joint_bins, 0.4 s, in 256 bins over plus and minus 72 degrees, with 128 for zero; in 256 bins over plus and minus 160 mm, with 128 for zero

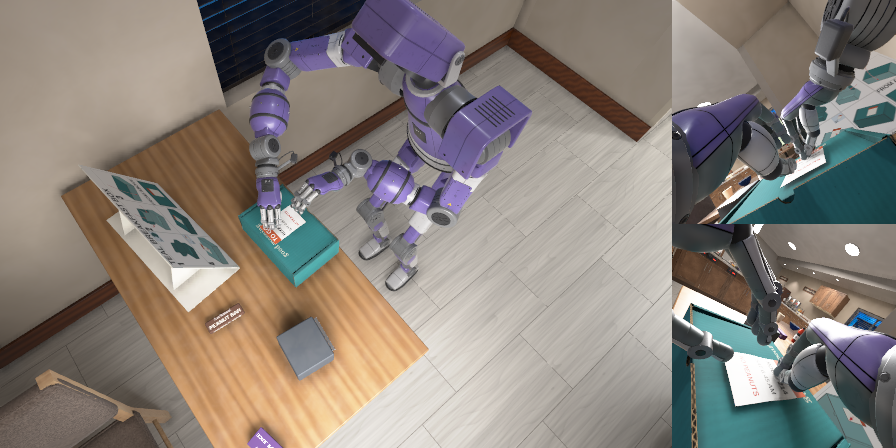R joints 68 55 -69 104 98 -15 -41, 506 -79 101, 28 42 -86, 47 73 50, 0, tips 13 48 122, 21 50 125, 4 52 126, -12 51 122. L joints 26 4 -64 107 -83 -67 76, 425 -75 130, 82 4 -57, -57 -3 -82, 23, tips 15 -28 124, 21 -66 125, 4 -66 125, -12 -67 121. Torso joints 442. Base. Camera 769 497 1291, -30 -35 -89, -78 62 2

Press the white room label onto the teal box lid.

130 124 130 123 130 124 128 0 128 128 128 128 128 128 128 128 128 128 128 128 119 154 131 156 134 132 126 106 128 130 128 128 125 128 128 125 128 128 125 128 129 128 128 128
